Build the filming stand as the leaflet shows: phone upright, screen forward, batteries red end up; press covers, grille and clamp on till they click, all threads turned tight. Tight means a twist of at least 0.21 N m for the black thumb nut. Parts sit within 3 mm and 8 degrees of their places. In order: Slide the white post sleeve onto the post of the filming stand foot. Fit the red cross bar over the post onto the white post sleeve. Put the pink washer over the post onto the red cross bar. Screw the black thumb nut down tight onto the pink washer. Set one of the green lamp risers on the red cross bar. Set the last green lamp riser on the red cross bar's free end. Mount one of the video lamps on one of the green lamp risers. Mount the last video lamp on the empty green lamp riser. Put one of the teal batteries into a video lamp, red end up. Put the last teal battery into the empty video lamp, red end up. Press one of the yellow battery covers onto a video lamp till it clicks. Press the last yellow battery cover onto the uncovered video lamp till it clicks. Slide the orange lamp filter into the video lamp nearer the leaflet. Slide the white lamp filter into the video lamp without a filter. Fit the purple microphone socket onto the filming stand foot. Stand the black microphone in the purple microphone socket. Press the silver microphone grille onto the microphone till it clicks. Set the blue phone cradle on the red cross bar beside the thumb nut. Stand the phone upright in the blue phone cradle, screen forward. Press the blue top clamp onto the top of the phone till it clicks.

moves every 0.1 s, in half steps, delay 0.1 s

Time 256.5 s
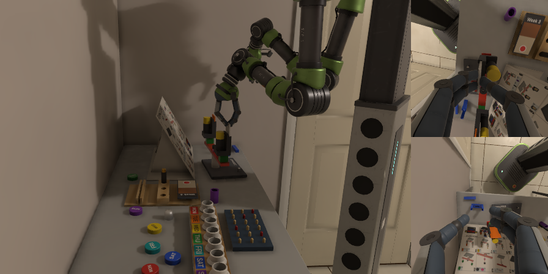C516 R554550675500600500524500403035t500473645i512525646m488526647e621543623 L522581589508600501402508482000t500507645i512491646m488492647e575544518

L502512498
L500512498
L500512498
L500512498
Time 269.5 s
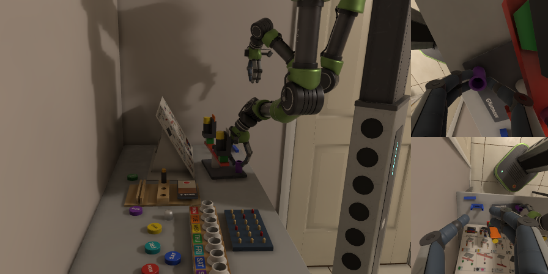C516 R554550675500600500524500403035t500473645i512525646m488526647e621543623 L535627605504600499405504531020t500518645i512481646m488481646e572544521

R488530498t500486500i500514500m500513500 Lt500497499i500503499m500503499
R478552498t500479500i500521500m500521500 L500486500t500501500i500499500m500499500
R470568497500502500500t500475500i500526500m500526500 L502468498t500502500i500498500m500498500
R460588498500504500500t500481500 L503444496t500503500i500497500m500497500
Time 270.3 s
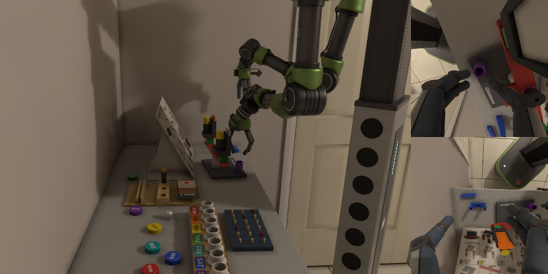C516 R542575675501600500520500402096t500443646i512556647m488556647e621543622 L536611604503600498404503528031t500523645i512476646m488475646e573544518

R438634496500512502500 L507364446495474505500
R444632497500512502500 L483370432497474504500
R452624498502510502500 L456382424500474502500m500499500
R466610499502508502500 L424404417502474500500
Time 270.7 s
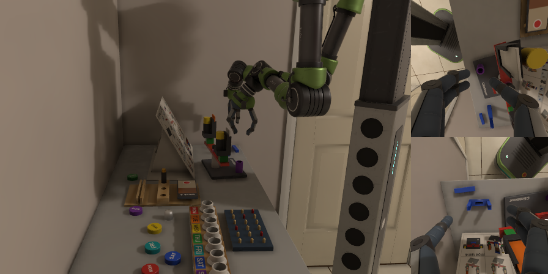C516 R532599674501600499513499401096t500442646i512556647m488556647e614542624 L535588595500600497401501514033t500526645i512475646m488475646e574543512

R478594496502506502500 L400426417504470499500
R488574498 L382454418504466499500
R494556499 L369476422504462501500
R498532500 L364502427504460501500
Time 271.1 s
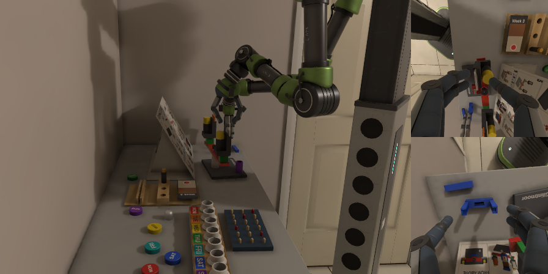C516 R527615674500600500510500401096t500442646i512556647m488556647e608540626 L518576581502600501400502496034t500526645i512475646m488475646e579543511

R500514500500500500500 L361522435502458500500
L361544445502456502500
L366562454500454502500
L368576464500460502500
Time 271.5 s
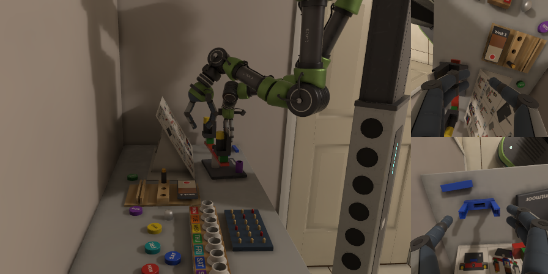C516 R527618674500600500510500401096t500442646i512556647m488556647e606539626 L494580571502600503404503471034t500526645i512475646m488475646e577544521

L372584475498468502500
L383588485495482503500
L398592494495496505500
L425592498495504505500
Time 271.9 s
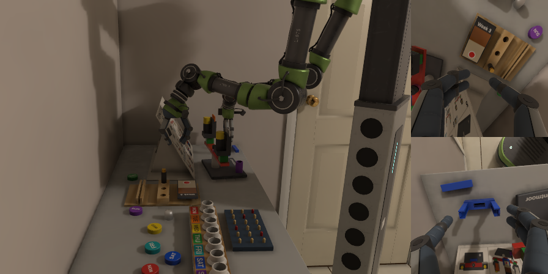C516 R527618674500600500510500400096t500442646i512556647m488556647e606539626 L472595567502600502411502455034t500526645i512475646m488475646e563544530

L451588500497506504500
L473574502
L488556500500504502500
L494532501
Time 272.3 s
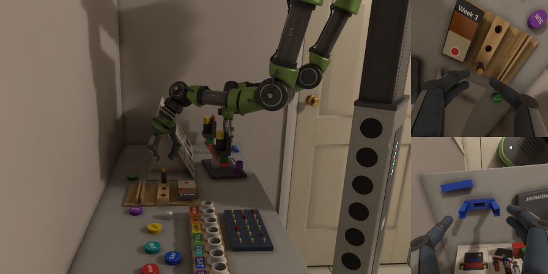C516 R527618674500600500510500400096t500442646i512556647m488556647e607539626 L463610567501600500409501458034t500526645i512475646m488475646e555543534

L500516500
L502504500500500502500
hold
hold
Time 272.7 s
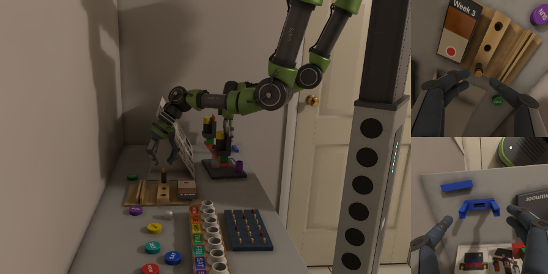C516 R527618674500600500510500400096t500442646i512556647m488556647e607539626 L462613567500600500409500458034t500526645i512475646m488475646e554542534

hold
hold
R502498500
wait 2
L500508498
L500518498
R500498500 L500530498
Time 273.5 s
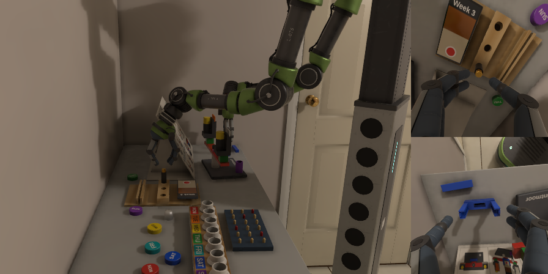C516 R527618674500600500510500400096t500442646i512556647m488556647e607539626 L462614567500600500409500458034t500526645i512475646m488475646e554542534

L502536498
L502540498
L502538498500500500500
L502530500
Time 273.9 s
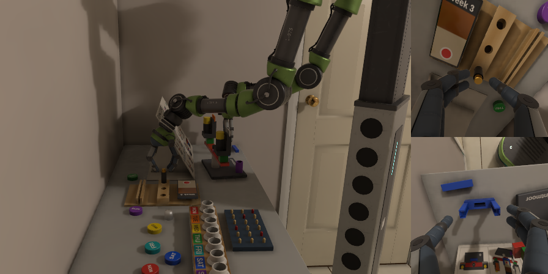C516 R527618674500600500510500400096t500442646i512556647m488556647e606539626 L462620567500600500409500458034t500526645i512475646m488475646e553542535

L502522500
hold
L502506498
hold
